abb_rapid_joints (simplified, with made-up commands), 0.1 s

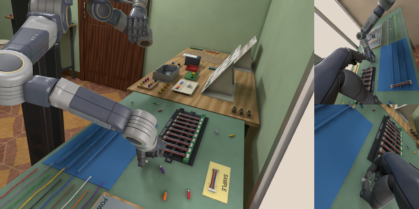R joints 75 69 -102 71 113 -67 -89, 437 -341 8, 0 3 -100, 23 97 2, 0, tips 18 37 106, 19 55 108, 7 45 63, -10 42 56, -22 42 51. L joints 40 67 -48 131 95 -84 4, 289 22 317, 4 -25 -97, -17 95 -26, 96, tips 15 12 123, 21 -106 124, 4 -106 125, -13 -107 122, -28 -104 102. Torso joints 582. Base. Camera 487 -895 490, -6 90 -44, 98 12 12
T_ROB_R: MoveAbsJ [74.6,68.7,-101.8,71.3,113.3,-67.4,-89.4], v10, fine, tool0;
T_ROB_R: g_MoveTo 0.0;
T_ROB_R: Set_thumb [17.7,36.7,106.0];
T_ROB_R: Set_index [19.1,55.0,107.7];
T_ROB_R: Set_middle [6.6,44.8,63.4];
T_ROB_R: Set_ring [-10.5,42.3,56.4];
T_ROB_R: Set_little [-22.1,41.9,51.4];
T_ROB_L: MoveAbsJ [40.2,67.3,-47.7,130.7,95.1,-84.5,3.9], v10, fine, tool0;
T_ROB_L: g_MoveTo 96.0;
T_ROB_L: Set_thumb [15.1,12.0,123.1];
T_ROB_L: Set_index [21.1,-105.7,124.2];
T_ROB_L: Set_middle [4.0,-106.2,125.3];
T_ROB_L: Set_ring [-12.5,-106.9,121.5];
T_ROB_L: Set_little [-28.1,-104.4,102.2];
Set_torso [581.9];
Set_base [0.0,0.0,0.0];

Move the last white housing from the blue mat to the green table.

T_ROB_R: MoveAbsJ [74.5,67.7,-102.1,70.8,112.5,-66.8,-90.1], v50, fine, tool0;
T_ROB_R: g_MoveTo 0.4;
T_ROB_R: Set_thumb [17.9,41.4,103.8];
T_ROB_R: Set_index [19.8,50.9,105.4];
T_ROB_R: Set_ring [-10.7,42.5,56.1];
T_ROB_R: Set_little [-21.7,41.9,51.3];
T_ROB_L: MoveAbsJ [40.2,67.3,-47.6,130.8,95.1,-84.5,3.9], v10, fine, tool0;
